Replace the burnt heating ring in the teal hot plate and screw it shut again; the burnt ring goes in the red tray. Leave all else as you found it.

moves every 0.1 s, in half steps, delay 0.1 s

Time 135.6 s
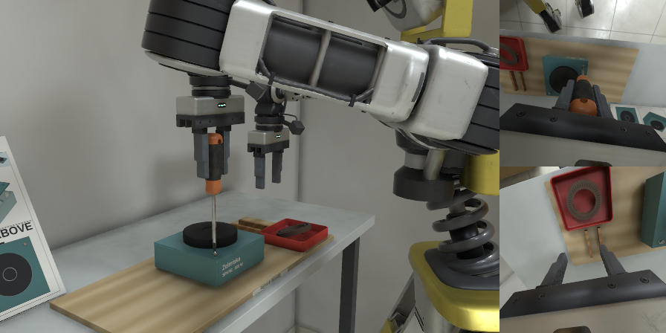C512 R511568506500600501442500419060e566509552 L482546434500600500448500414033e483493362

L499500498500386500500e506480498
L501500497499386498500
L502500499499386498500
L499500498500386500500e509476499
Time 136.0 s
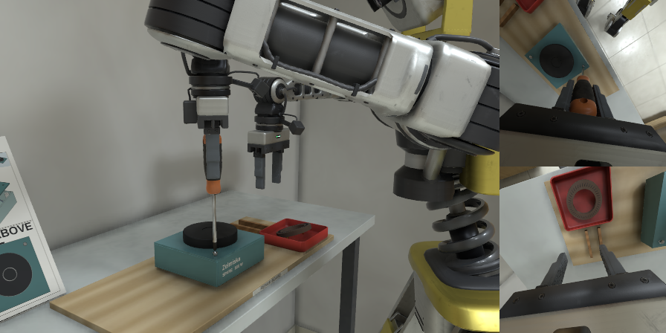C512 R511568506500600501442500419060e566510552 L482546433501600500532500405033e484489361

L499502498498394501500
L502508499500434500500
L501512502500478500500
L500508500
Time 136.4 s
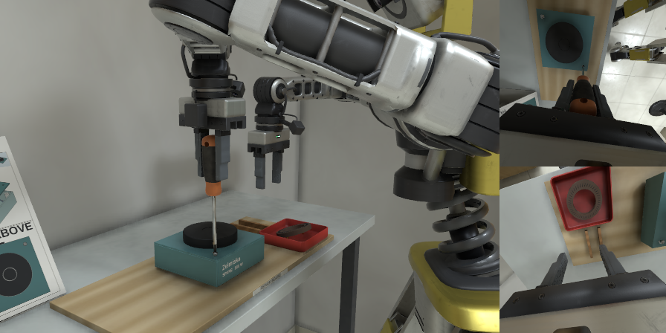C512 R511568505500600501442500419060e566510552 L482547433500600500575500433033e485486362

hold
hold
L498506501502548499500
L498506501502598499500
L499506503503614501500e493520500
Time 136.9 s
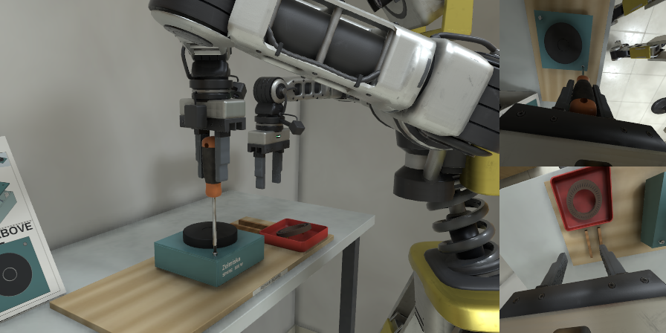C512 R511568506500600501442500419060e566510552 L482547433500600500556499417033e484489362

L499506503503616501500
L499506503501616502500
L499506503502616499500
L501506502502616499500e496518500
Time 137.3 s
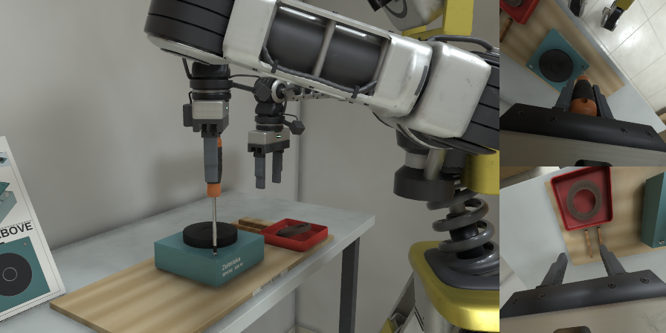C512 R511568506500600501442500419060e566509552 L482547434500600500473500404033e483493362

L501504502503616501500
L501504502503616501500
L500506500502616499500
L500504500500618500500e497512499
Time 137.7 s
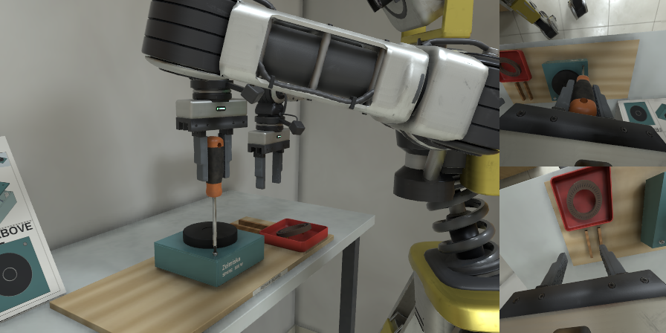C512 R511568506500600501442500419060e566510552 L483547434500600500409500458033e482497362

L502504499501618502500
L502504499501616502500
L500504500500616500500
L500504500500616500500e497514499
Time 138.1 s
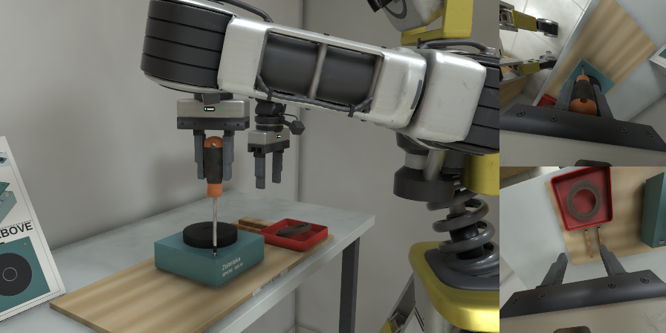C512 R511568506500600501442500419060e566510552 L483547434500600500409500542033e482500362

L499504498502616499500
L499504498503616501500
L499504498503616501500e499510498
L499504498503616501500
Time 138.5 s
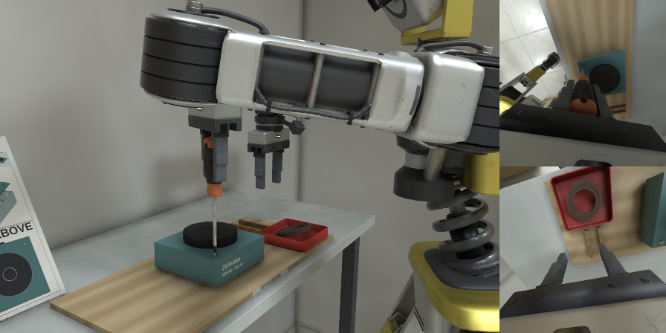C512 R511568506500600501442500419060e566510552 L483547433500600500474500597033e481502362

L499504498503616501500
L497504499501616502500
L497504499500608500500e499510498
L498498501500568500500
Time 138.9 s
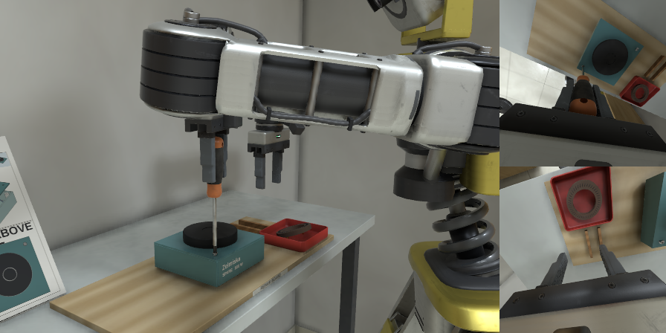C512 R511568506500600501442500419060e566510552 L483547433500600500556500583033e481504362

L498490501501518502500
L500490500501458502500
L500494500500410500500
L501498502500390500500e502486499
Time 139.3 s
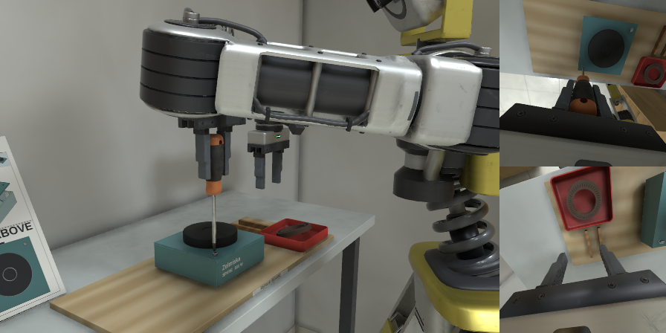C512 R511568506500600501442500419060e566510552 L483546433500600500552500585033e481503362

L501500502500386500500
L501500502500386500500
L501500502499386498500e503484501
L499500503499386498500
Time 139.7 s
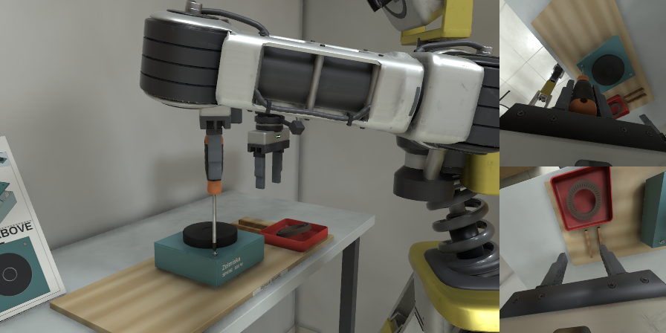C512 R511568506500600501442500419060e566510552 L483546433500600500469500595033e481500362

L499498503500386500500
L498500501500386500500
L498500501498386501500e503482498
L498500501498386501500
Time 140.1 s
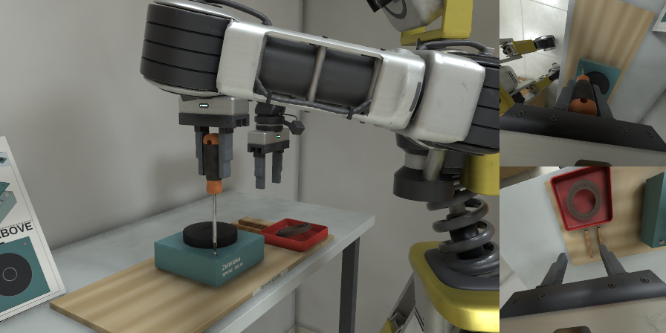C512 R511568506500600501442500419060e566510552 L483546434500600500407500537033e482497362

L500498500500386500500
L500498500500386500500e505482497
L499500498499386498500
L497500499500386500500
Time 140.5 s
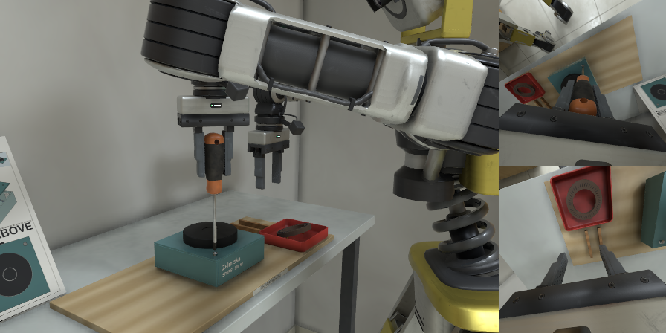C512 R511568506500600501442500419060e566510552 L482546434500600500412500453033e483494362

L497500499500386500500e506478498
L499498498500386500500
L499498498500386500500
L499500498500386500500
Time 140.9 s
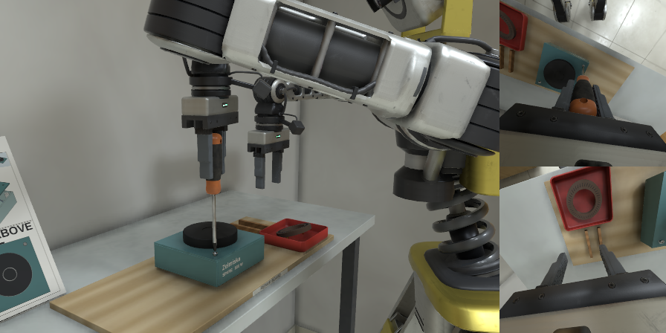C512 R511568506500600501442500419060e566510552 L482546434500600500479500402033e484489362

L501500497500386500500e508476502
L501500497500386500500
L502502499500396500500
L500508500500436500500
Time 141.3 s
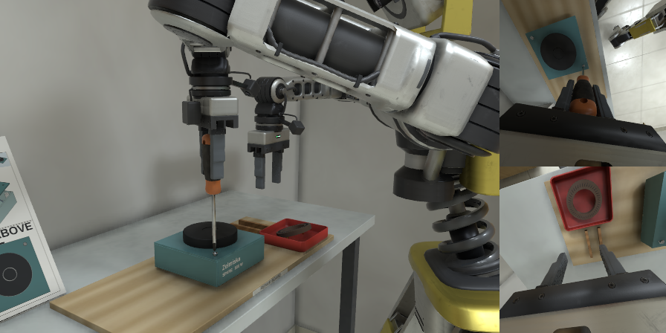C512 R511568506500600501442500419060e566510552 L482546433500600500560500420033e486485361

L500512500500476500500
L500508500
hold
hold
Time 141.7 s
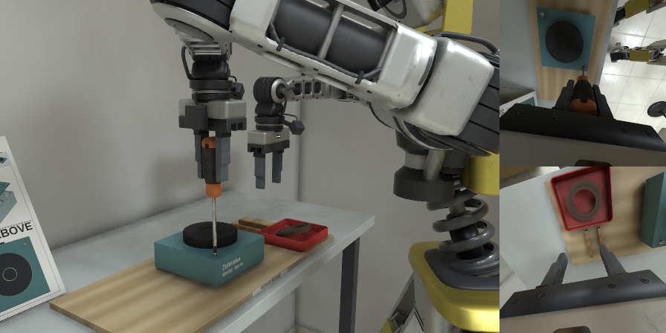C512 R511568506500600501442500419060e566510552 L482547433500600500575500434033e486485361

L498506501500550500500e498506501
L499506503500598500500
L499506503500614500500
L499504503502616499500
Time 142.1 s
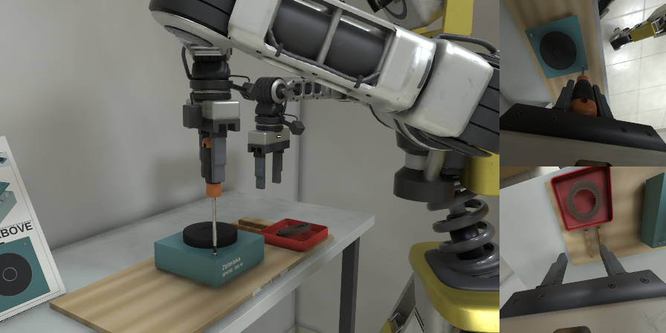C512 R511568506500600501442500419060e566510552 L482547433500600499527499404033e485488362

L498506501502616499500e493520497
L501506502502616499500
L501504502501616502500
L501504502500612500500
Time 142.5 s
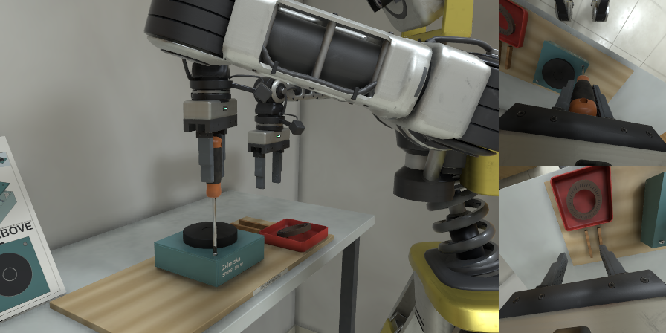C512 R511568506500600501442500419060e566510552 L482547434500600500444500417033e483492362

L500504500502584499500e497510499
L500504500502556499500
L500504500500544500500
L500504500500540500500
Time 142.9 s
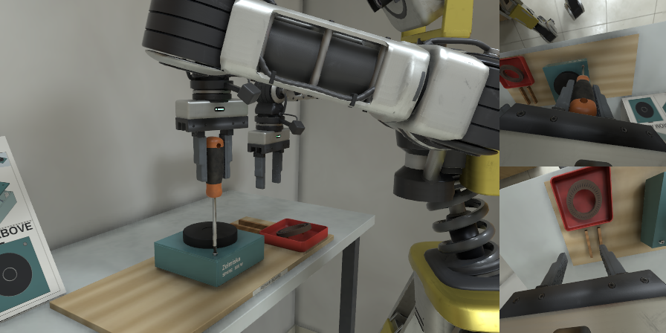C512 R511568506500600501442500419060e566510552 L483547434500600500411500453033e483494362

L500504500500538500500
L500504500500544500500
L500504500500572500500
L502504499503602501500e497514499
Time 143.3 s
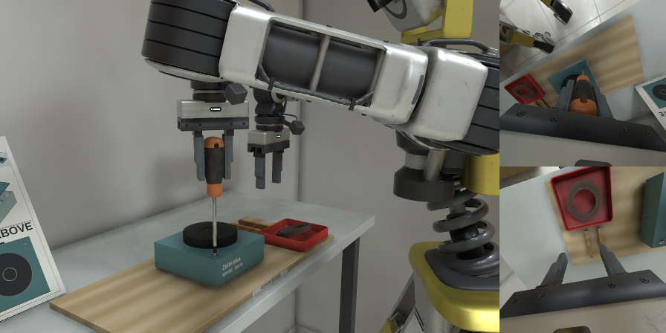C512 R511568506500600501442500419060e566510552 L483547434500600500400500490033e482496362

L502504499503614501500
L500504500500616500500
L500504500500616500500e497514499
L499504498502616499500
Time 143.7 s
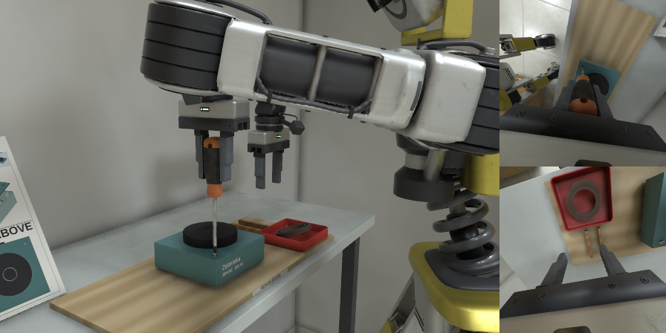C512 R511568506500600501442500419060e566510552 L483547434500600499428501569033e482499362

L499504498503616501500
L499504498503616501500e498514497
L499504498501616502500
L499504498501610502500
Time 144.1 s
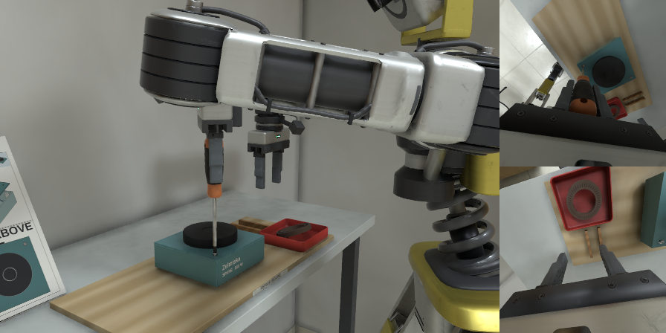C512 R511568506500600501442500419060e566510552 L483547433500600500506500600033e481502362

L497504499502584499500
L497504499502556499500
L500504500501544502500e500502500
L500504500501540502500
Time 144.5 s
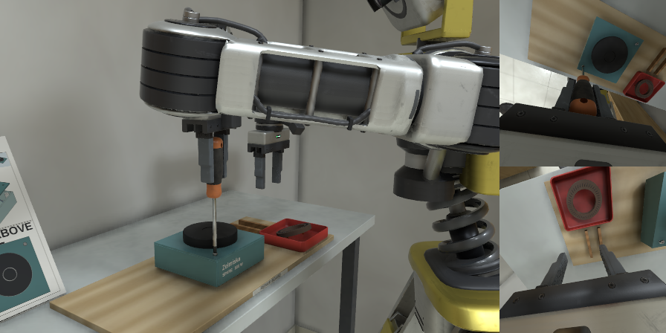C512 R511568506500600501442500419060e566510552 L483548433500600500553500585033e481503362

L498504501500538500500
L498504501502536499500
L498496501502524499500
L500490500501502502500
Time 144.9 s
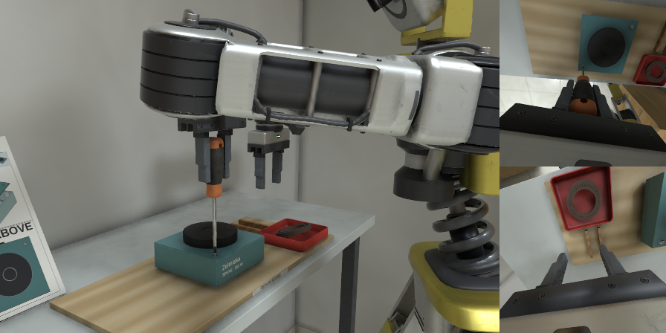C512 R511568506500600501442500419060e566510552 L483547433500600500571500570033e481504362

L500490500501454502500
L500496500500410500500e502484496
L501500502499390498500
L501498502499392498500
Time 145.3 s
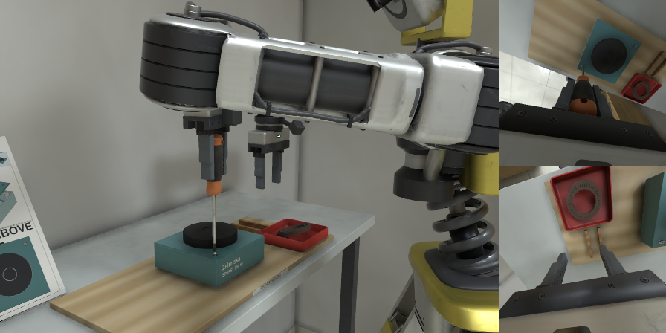C512 R511568506500600501442500419060e566510552 L483546433500600500522500598033e481501362

L501500502500418500500
L500500500500446500500
L500500500498460501500e502490499
L500498500498462501500
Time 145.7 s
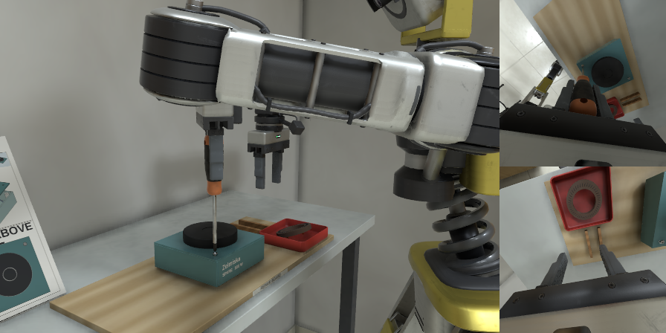C512 R511568506500600501442500419060e566510552 L483546433500600500474500596033e482500362

L500498500500464500500
L500500500500458500500
L498500501500430500500
L499500503500408500500e503484501
